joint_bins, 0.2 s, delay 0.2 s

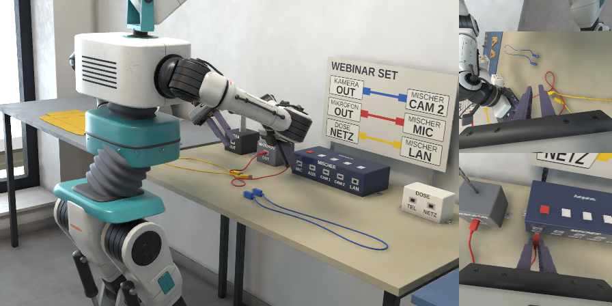R joints 63 30 -77 93 -143 76 67, 600 -136 48, 53 -3 -85, -5 -100 0, 15. L joints 44 38 -51 110 -95 64 -102, 426 -8 133, 4 -76 -65, -40 58 -71, 18. Torso joints 355. Base. Camera -942 -1387 641, 68 68 -27, 72 -70 4

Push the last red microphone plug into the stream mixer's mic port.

129 127 128 124 129 126 126 0 128 128 128 128 128 128 128 35 128 128 128 128
